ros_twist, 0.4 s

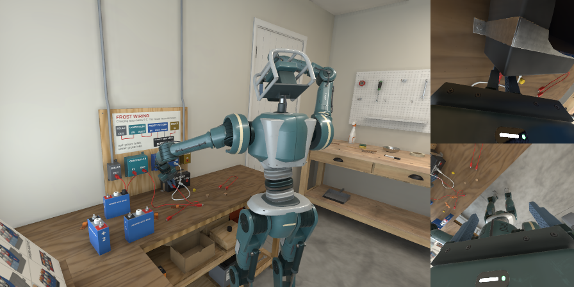R 337 -103 638, 0 0 -100, 0 -100 0, 110. L 498 457 53, 28 -33 -90, 42 -80 42, 13. Base. Camera -899 559 654, 94 -26 -22, -26 -97 3

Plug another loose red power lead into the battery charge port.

right_twist: {linear: {x: 0.000, y: 0.000, z: 0.000}, angular: {x: 0.00, y: 0.00, z: 0.00}}
right_gripper: {position: 0.110}
left_twist: {linear: {x: -0.001, y: 0.000, z: 0.002}, angular: {x: -0.02, y: 0.01, z: -0.01}}
left_gripper: {position: 0.031}
cmd_vel: {linear: {x: -0.001, y: 0.000}, angular: {z: 0.001}}
